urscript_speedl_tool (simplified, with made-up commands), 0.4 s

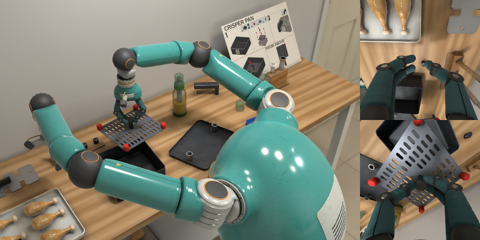R -185 883 1108, -1 100 -1, -100 -1 4, 15, tips 0 -16 144, 12 14 146, -12 18 146. L -415 948 964, 0 100 0, -56 0 83, 18, tips 0 18 146, 12 -17 146, -12 -17 146. Base. Camera 1068, -1 63 78, 100 2 0

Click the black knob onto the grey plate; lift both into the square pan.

right: speedl(in_tool([0.000, 0.000, 0.000, 0.00, 0.00, 0.00]), a=5)
right: rq_move(254)
right: set_thumb([0.000, 0.000, 0.000])
right: set_index([0.000, 0.000, 0.000])
right: set_middle([0.000, 0.000, 0.000])
left: speedl(in_tool([0.000, 0.000, 0.000, 0.00, 0.00, 0.00]), a=5)
left: rq_move(219)
left: set_thumb([0.000, 0.000, 0.000])
left: set_index([0.000, 0.000, 0.000])
left: set_middle([0.000, 0.000, 0.000])
set_base([0.023, 0.074, 0.111])
